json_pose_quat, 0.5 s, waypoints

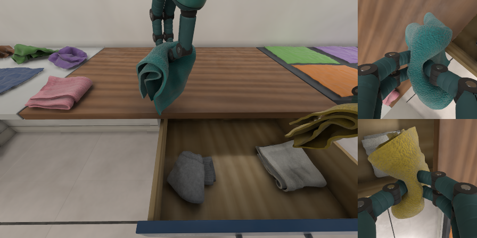R 352 -316 906, 39 0 -92, 92 1 39, 9, tips 0 -18 145, 12 6 145, -12 9 146. L 464 20 955, 38 23 -90, -77 -45 -44, 7, tips 0 13 145, 12 -11 147, -12 -11 146. Base. Head 0 45. Camera 189 0 1036, 71 0 -71, 0 -100 0
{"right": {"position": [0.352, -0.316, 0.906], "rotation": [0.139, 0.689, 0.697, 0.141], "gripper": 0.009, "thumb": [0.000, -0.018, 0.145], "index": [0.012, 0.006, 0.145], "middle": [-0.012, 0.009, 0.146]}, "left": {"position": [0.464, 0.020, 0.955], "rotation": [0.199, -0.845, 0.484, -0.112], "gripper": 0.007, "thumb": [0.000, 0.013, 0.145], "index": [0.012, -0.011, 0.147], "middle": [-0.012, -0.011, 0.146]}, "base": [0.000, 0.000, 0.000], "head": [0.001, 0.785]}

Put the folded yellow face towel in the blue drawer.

{"right": {"position": [0.351, -0.315, 0.863], "rotation": [0.168, 0.687, 0.687, 0.167], "gripper": 0.000, "thumb": [0.000, -0.006, 0.141], "index": [0.012, -0.001, 0.142], "middle": [-0.012, -0.001, 0.142]}, "left": {"position": [0.464, 0.021, 0.955], "rotation": [0.199, -0.844, 0.485, -0.112], "gripper": 0.000, "thumb": [0.000, 0.000, 0.140], "index": [0.012, 0.000, 0.142], "middle": [-0.012, -0.003, 0.143]}}
